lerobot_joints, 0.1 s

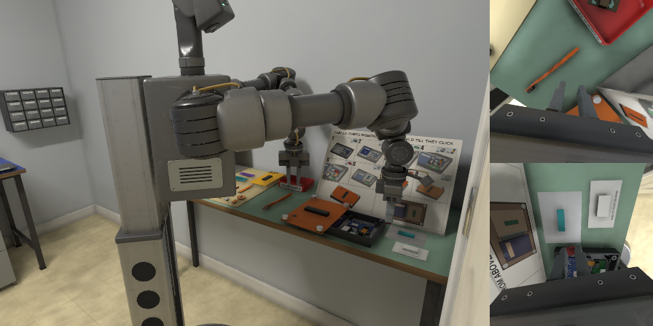R joints 96 -2 -119 65 -65 17 12, 601 -53 859, 0 0 -100, -54 -84 0, 15. L joints 100 34 -114 133 -71 -7 85, 385 231 882, 0 0 -100, 98 -20 0, 24. Torso joints 718. Base. Camera 83 -805 1299, 11 95 -30, 99 -13 -4
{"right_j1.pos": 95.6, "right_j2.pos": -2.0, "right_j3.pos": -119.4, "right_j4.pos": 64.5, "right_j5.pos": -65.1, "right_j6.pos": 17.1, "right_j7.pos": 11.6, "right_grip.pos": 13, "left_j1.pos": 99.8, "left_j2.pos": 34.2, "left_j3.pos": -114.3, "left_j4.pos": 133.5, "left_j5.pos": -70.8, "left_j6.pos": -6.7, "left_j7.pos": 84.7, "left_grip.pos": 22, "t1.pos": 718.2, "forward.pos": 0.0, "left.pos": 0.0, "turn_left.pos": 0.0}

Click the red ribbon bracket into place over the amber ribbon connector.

{"right_j1.pos": 98.6, "right_j2.pos": -1.0, "right_j3.pos": -121.8, "right_j4.pos": 73.2, "right_j5.pos": -61.3, "right_j6.pos": 17.4, "right_j7.pos": -6.8, "right_grip.pos": 0, "left_j1.pos": 99.8, "left_j2.pos": 34.2, "left_j3.pos": -114.3, "left_j4.pos": 133.4, "left_j5.pos": -70.8, "left_j6.pos": -6.7, "left_j7.pos": 84.6, "left_grip.pos": 22, "t1.pos": 718.3, "forward.pos": 0.0, "left.pos": 0.0, "turn_left.pos": 0.0}
